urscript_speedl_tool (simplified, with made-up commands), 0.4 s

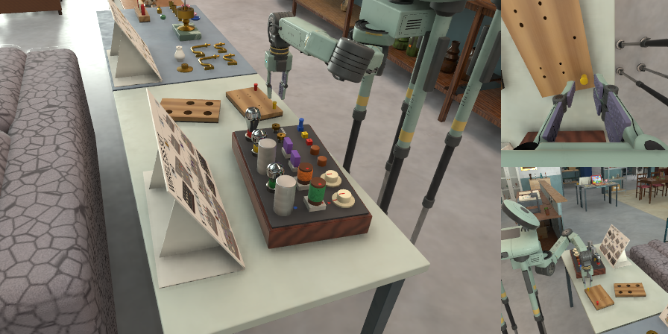R 112 642 1307, 0 100 0, 98 0 20, 32. Base. Camera 727, 2 60 80, 100 -3 0

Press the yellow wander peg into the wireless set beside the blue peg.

speedl(in_tool([-0.001, -0.003, 0.075, 0.00, 0.00, 0.00]), a=5)
rq_move(187)
set_base([0.000, 0.000, 0.000])
